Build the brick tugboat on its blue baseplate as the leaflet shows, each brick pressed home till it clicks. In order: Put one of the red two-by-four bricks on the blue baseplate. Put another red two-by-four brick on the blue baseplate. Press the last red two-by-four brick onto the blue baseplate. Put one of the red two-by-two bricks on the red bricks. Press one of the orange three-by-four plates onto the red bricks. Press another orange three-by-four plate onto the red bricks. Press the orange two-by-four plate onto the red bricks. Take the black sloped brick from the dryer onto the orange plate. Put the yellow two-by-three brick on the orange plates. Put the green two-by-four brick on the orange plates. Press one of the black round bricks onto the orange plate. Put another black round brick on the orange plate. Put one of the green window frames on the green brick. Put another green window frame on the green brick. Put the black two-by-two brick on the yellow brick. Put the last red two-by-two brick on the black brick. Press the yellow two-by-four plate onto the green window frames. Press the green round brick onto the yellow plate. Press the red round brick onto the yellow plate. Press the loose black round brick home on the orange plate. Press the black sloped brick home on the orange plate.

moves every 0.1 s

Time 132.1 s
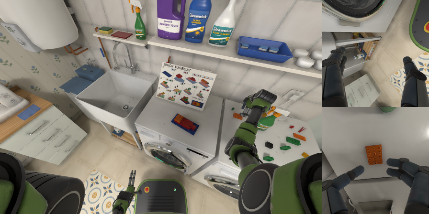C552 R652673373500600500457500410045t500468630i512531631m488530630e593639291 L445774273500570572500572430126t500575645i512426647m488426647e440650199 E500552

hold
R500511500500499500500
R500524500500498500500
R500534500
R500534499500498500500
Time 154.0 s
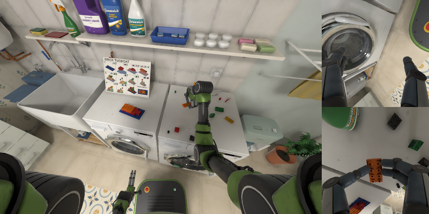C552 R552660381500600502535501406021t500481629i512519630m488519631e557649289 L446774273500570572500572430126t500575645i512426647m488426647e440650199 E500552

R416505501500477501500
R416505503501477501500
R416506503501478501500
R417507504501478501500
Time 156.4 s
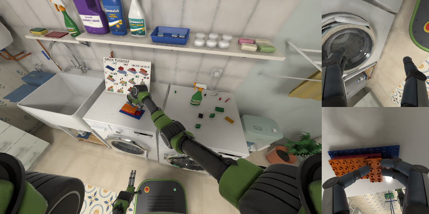C552 R451679386497600501591503459021t500481629i512519630m488519631e516625305 L446774273500570572500572430126t500575645i512426647m488426647e440650199 E500552

hold
R501501499
hold
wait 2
Rt500505497i500498500
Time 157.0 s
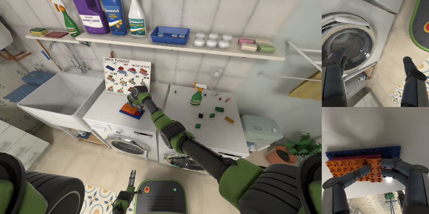C552 R451680386497600501591503459021t500481629i512519630m488519631e516625305 L446774273500570572500572430126t500575645i512426647m488426647e440650199 E500552

R503499499
hold
hold
hold
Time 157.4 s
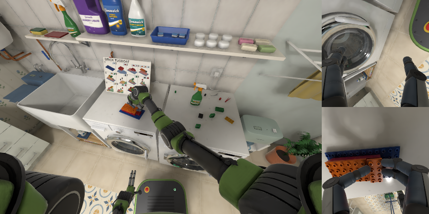C552 R451681386497600501591503459021t500482628i512520631m488520631e516626305 L446774273500570572500572430126t500575645i512426647m488426647e440650199 E500552

hold
R499499499499499497500
R498498499498499494500
hold
hold
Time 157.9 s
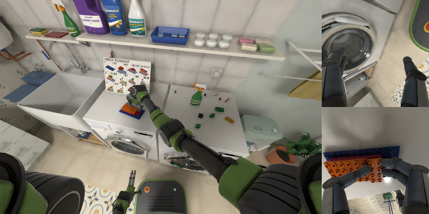C552 R451680386502600500592498460021t500482628i512520631m488520631e514622307 L446774273500570572500572430126t500575645i512426647m488426647e440650199 E500552

hold
R501499499
hold
hold
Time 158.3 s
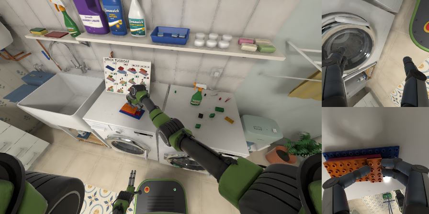C552 R451680386502600500592498460021t500482628i512520631m488520631e514622307 L446774273500570572500572430126t500575645i512426647m488426647e440650199 E500552

R500501499
R500503499500501500500
R501503499
R501502499t500503499i500497498m500496498
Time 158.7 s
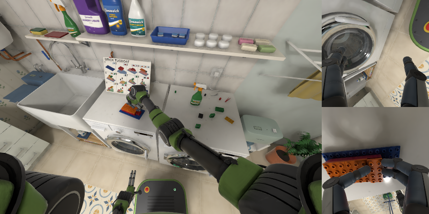C552 R451681386502600500591498459021t500482628i512520631m488520631e513621307 L446774273500570572500572430126t500575645i512426647m488426647e440650199 E500552

R501502499
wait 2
R501500499t500502500i500497499m500497499
R501499499t500501500i500499500m500499500
Rt500499500i500501500m500501500
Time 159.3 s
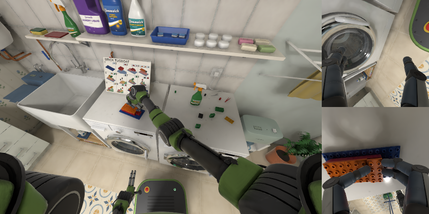C552 R451681386502600500591498459021t500482628i512520631m488520631e513621307 L446774273500570572500572430126t500575645i512426647m488426647e440650199 E500552

R501498499t500498500i500502500m500502500
R501495499t500496500i500504500m500504500
R500492499
R495491498502500504500t500497501i500502500
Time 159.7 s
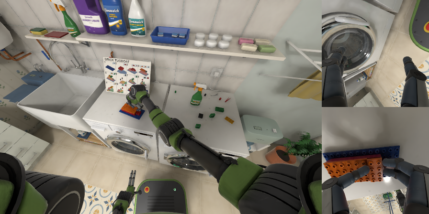C552 R451680386503600500591498459027t500479628i512523631m488523631e513622307 L446774273500570572500572430126t500575645i512426647m488426647e440650199 E500552

R489492496504499508500t500497501
R484495495505499512500m500500499
R483497495506499513500i500500499
R488500496504500510500
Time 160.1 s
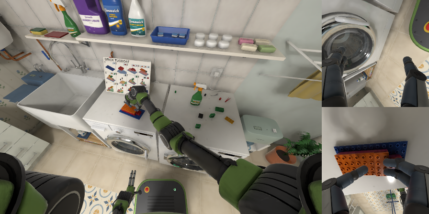C552 R446678385493600504591508460030t500477629i512524631m488524631e515626304 L446774273500570572500572430126t500575645i512426647m488426647e440650199 E500552

R494504497502500506500t500499501
R499506499
R501507500
R501508499
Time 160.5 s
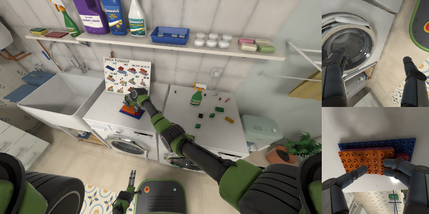C552 R444679385486599506591515460031t500475630i512523630m488523630e516628303 L446774274500570572500572430126t500575645i512426647m488426647e440650199 E500552

R501511499i500500501m500500501
R501514499i500501502
R501516499m500501503
R501518499i500502503
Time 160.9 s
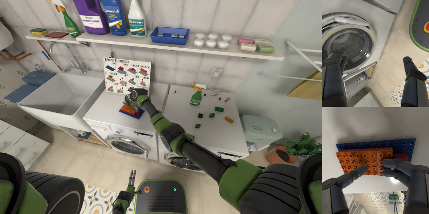C552 R443680385487599507591515460029t500475630i512522628m488522628e515627304 L446774274500569572500572431126t500575645i512426647m488426647e440651200 E500552

R501519499i500503504m500503504
R501519498
Ri500505506m500504506
R501514498m500505506
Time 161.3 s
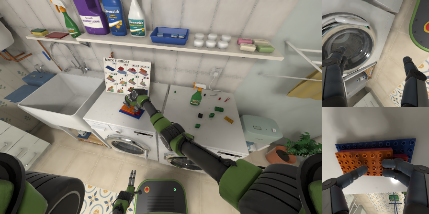C552 R443681386487599507591515460028t500475630i512521628m488521627e514627305 L445774274500569572500572431126t500575645i512426647m488426647e440651200 E500552

R501508498i500506507m500506507
R501503498i500507507m500507507
R501499498i500507506
R502498498i500507505m500507505
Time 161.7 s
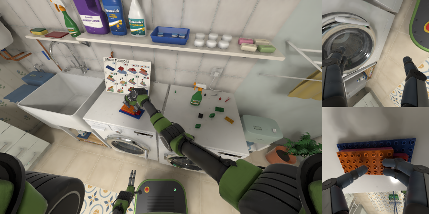C552 R443679385487599506591514460030t500475630i512523632m488523632e515627303 L446774274500570572500572430126t500575645i512426647m488426647e440650199 E500552

R503497498
R503494498i500505502
R502490498m500504501
R501483498i500501499m500500499
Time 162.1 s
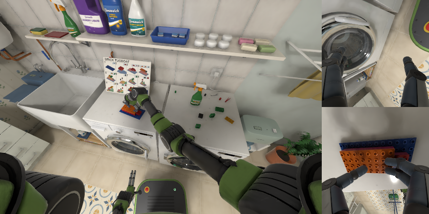C552 R444678385487599506591515460035t500475630i512527635m488528635e516628303 L446774273500570572500572430126t500575645i512426647m488426647e440650199 E500552

R501479499i500497497m500496497
R501483499i500496496m500496496
Rm500497497
hold
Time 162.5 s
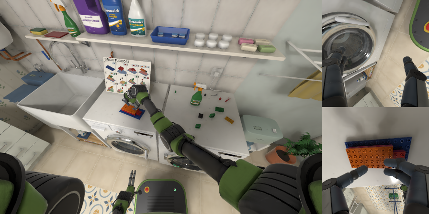C552 R444672385486599506591515460032t500475630i512525631m488524631e516628303 L446774273500570572500572430126t500575645i512426647m488426647e440650199 E500552

Ri500499500
Ri500499500
hold
Rt500494506i500505506m500506506
Rt500478515i500521515m500521515
Rt500461516i500539516m500539516
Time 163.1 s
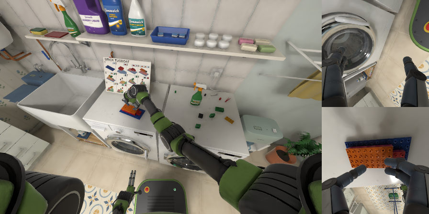C552 R444672385486599506591515460045t500468636i512530637m488531637e516628303 L446774273500570572500572430126t500575645i512426647m488426647e440650199 E500552

Rt500460510i500543509m500542509
hold
Rt500487500i500515499m500515499
Rt500493499i500505499
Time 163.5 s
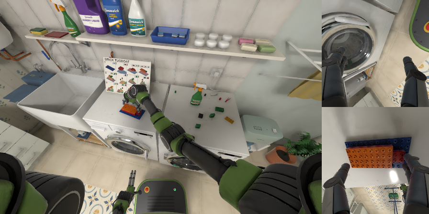C552 R444672384486599506591515460126t500429647i512572647m488572647e516628303 L446774273500570572500572430126t500575645i512426647m488426647e440650199 E500552

hold
R503497498t500502499i500496500m500495500
R511487493500499500500t500511500i500488500m500488500
R522477488500496500500i500488500
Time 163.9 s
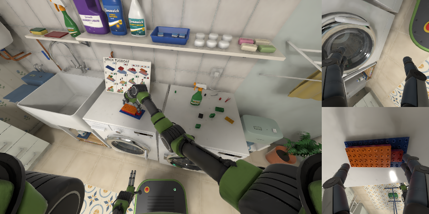C552 R445670383486599506591515461116t500432646i512566647m488566647e516628302 L446774273500570572500572430126t500575645i512426647m488426647e441650198 E500552

R535477482500483500500t500510499i500489499m500490499
R544485478500468499500t500510499i500489499m500490499
R547494477500456498500t500510500i500489500m500489500
R545498478500451498500t500512500i500487500m500488500
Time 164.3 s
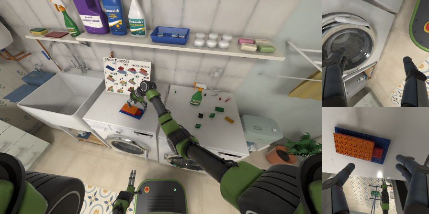C552 R459666377486599502599514495091t500444646i512552646m488554647e523634301 L446774273500570572500572430126t500575645i512426647m488426647e440650199 E500552

R541501479499450498500t500512500i500487500m500487500
R539501480501452499500t500511500i500488500m500488500
R540501479509458503500t500511500i500488500m500488500
R543501476519465509500t500512500i500488500m500488500
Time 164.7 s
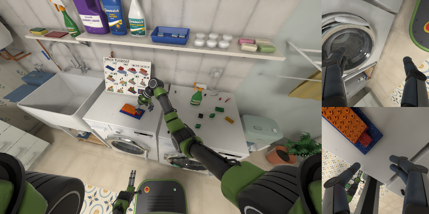C552 R473666370486599501587512547063t500458646i512538646m488539647e529634303 L446774273500570572500572430126t500575645i512426647m488426647e441650198 E500552

R544502474529471512500t500512500i500495500m500490500
R543502474536476512500t500505500i500495500m500495500
R538503476540477507500i500499500m500499500
R533503479542477501500t500504499i500495500m500497500
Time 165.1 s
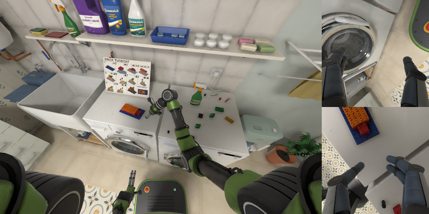C552 R485667363469589534569496573050t500466646i512533646m488533647e540650285 L446774273500569572500572431126t500575645i512426647m488426647e440650199 E500552

R527503483541476494500t500502500i500498500m500498500
R523502485539475488500t500504500i500498500m500497500
R519502487537474483500t500500501m500499500
R517501488535473479500t500499500
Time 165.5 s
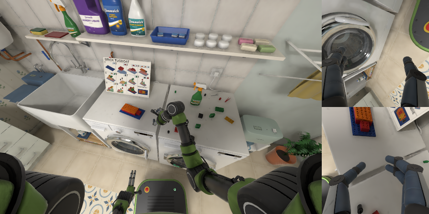C552 R493667359465570562542453578045t500469646i512531647m488530647e547658268 L446774274500570572500572430126t500575645i512426647m488426647e440650199 E500552

R515501490532473476500t500499500m500501500
R514501491529473473500
R513501492526472470500
R512501493524472468500
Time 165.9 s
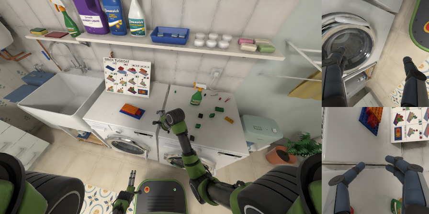C552 R498667356463558572498422562046t500468646i512531647m488531647e550660258 L446774274500570572500572430126t500575645i512426647m488426647e440650199 E500552

R511500493521472466500
R511501493518472464500
R511500494515473462500
R511500494512473461500
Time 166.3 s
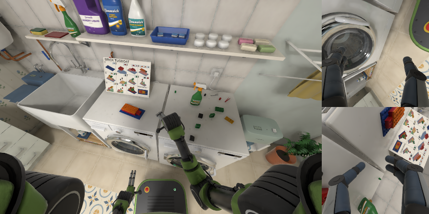C552 R502668354463558572447423536046t500468646i512531647m488531647e550661254 L446774274500569572500572431126t500575645i512426647m488426647e440650199 E500552

R512499494509474460500
R512499493505474459500
R513499492502475458500
R514499492499476458500
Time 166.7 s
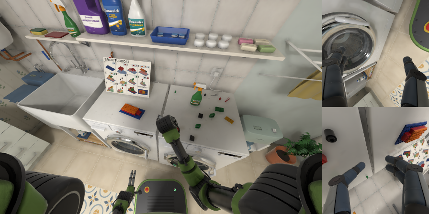C552 R506668352473570566410457509046t500468646i512530647m488531647e549661253 L446774274500570572500572430126t500575645i512426647m488426647e440650199 E500552

R517499491495476458500
R520499490490476459500
R525499487484476462500
R531500485479476465500
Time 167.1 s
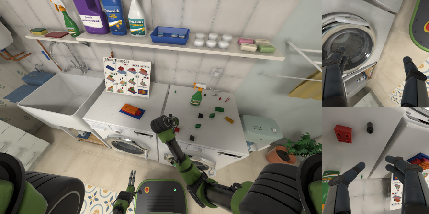C552 R514668348492586551401501483046t500468646i512530647m488531647e547660255 L446774274500570572500572430126t500575645i512426647m488426647e440650199 E500552

R538501482474474472500
R543501481469471480500
R546500480467468488500
R547500479468465494500
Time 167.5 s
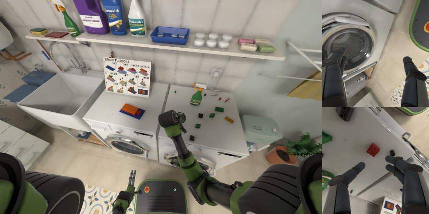C552 R528669341502599517415511448046t500468646i512530647m488531647e547660258 L446774274500569572500572431126t500575645i512426647m488426647e440650199 E500552

R546501478477460496500
R544502478487456498500
R545502476495453499500
R546504475498455500500
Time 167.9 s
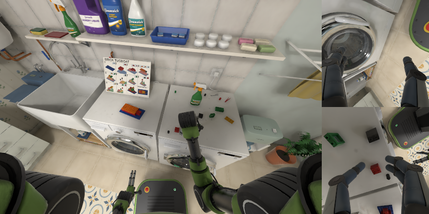C552 R543669333500600501453500412046t500468646i512530647m488531647e554661251 L446774274500570572500572430126t500575645i512426647m488426647e440650199 E500552

R543509477500466500500
R536513481500480500500
R523511488501491500500
hold
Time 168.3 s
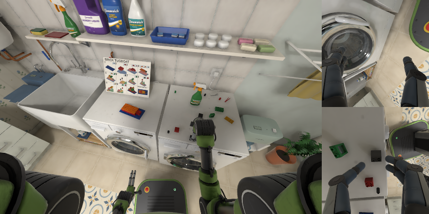C552 R554673328499600501476500403046t500468646i512530647m488531647e556661237 L446774274500569572500572431126t500575645i512426647m488426647e440650199 E500552

R503502498
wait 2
R500500499
hold
R499501499
hold
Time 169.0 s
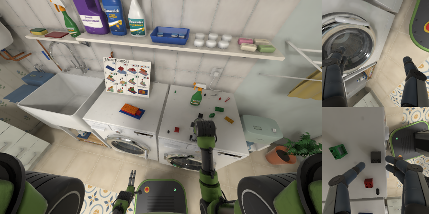C552 R555673327500600501476501403046t500468646i512530647m488531647e556661236 L446774274500569572500572431126t500575645i512426647m488426647e440650199 E500552

hold
hold
R500515499499503500500
R500528499498506500500
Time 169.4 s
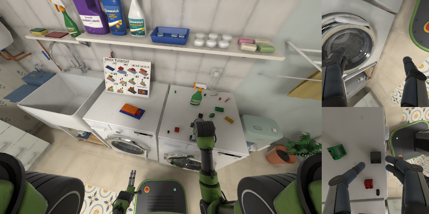C552 R555676327500600500474500403046t500468646i512530647m488531647e557661235 L446774274500569572500572431126t500575645i512426647m488426647e440650199 E500552

R499535499
R499529500
R500518500
hold
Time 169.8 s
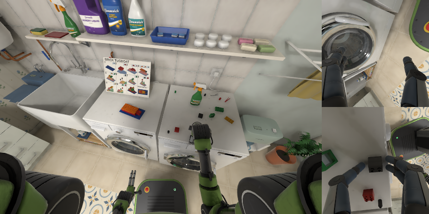C552 R554685327500600499471499404046t500468646i512530647m488531647e557661231 L446774274500569572500572431126t500575645i512426647m488426647e440650199 E500552

hold
R500501499
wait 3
R500502499
hold
hold
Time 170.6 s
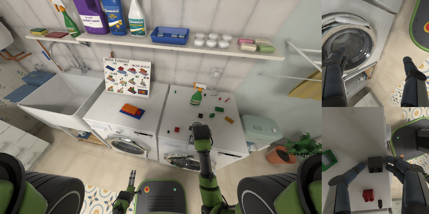C552 R554685327500600500471500404046t500468646i512530647m488531647e557661231 L446774274500569572500572431126t500575645i512426647m488426647e440650199 E500552

Rt500504500i500496500m500496500
Rt500512500i500488500m500488500
hold
Rt500512500i500489500m500488500
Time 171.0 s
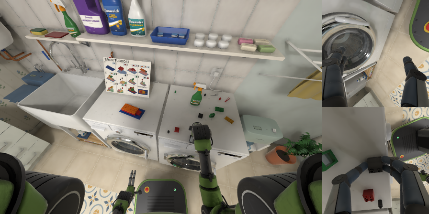C552 R554685327500600500471500404029t500475646i512521647m488522647e557661231 L446774274500569572500572431126t500575645i512426647m488426647e440650199 E500552

Rt500506498i500496499m500496499
Rt500516494i500489496m500489496
Rt500526488i500482492m500482492
Rt500528487i500479492m500480492
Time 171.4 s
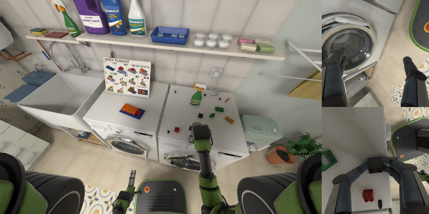C552 R554685327500600500471500404025t500478645i512520646m488520646e557661231 L446774274500569572500572431126t500575645i512426647m488426647e440650199 E500552

Ri500478492m500479492
R500498500
R500494499
R500487499i500478491
